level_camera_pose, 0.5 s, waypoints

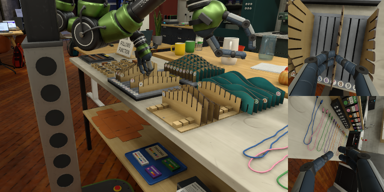R 244 94 552, 74 59 -32, 54 -81 -23, 12, tips 0 -15 145, 12 14 147, -12 14 147. L 13 296 1065, 15 95 28, 54 16 -82, 0, tips 0 6 143, 12 -9 147, -12 -9 146. Base. Camera 381, 0 36 93, 100 1 0
R561523388574559468554419477012t500500500i500500500m500500500 L503574516515595528554516418000t500500500i500500500m500500500 B500500500

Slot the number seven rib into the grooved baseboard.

R561524388574559468554419477013i500501500m500501500 L503574516515595528554516418007t500505500i500495500m500495500
